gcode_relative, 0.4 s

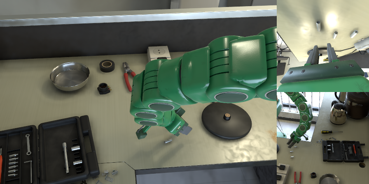R 473 442 45, 31 -56 -77, 88 48 0, 30. Camera -129 637 759, 73 -6 -68, -8 -100 0

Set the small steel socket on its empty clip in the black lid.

G91 G1 X-11.6 Y22.9 Z4.2 A16.2 B9.0 C-2.0 S27.1
